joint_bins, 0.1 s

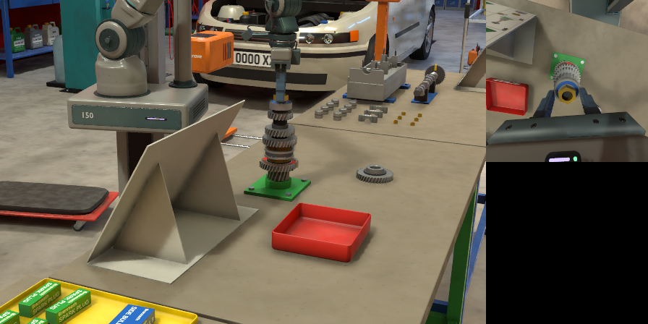R joints -77 34 -19 92 13 56 141, 298 490 1050, -1 0 -100, -100 -6 1, 49. Torso joints 593. Base. Camera 2010 658 1420, -94 -14 -30, -15 99 1

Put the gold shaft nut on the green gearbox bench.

128 128 128 128 128 128 129 21 128 128 128 128
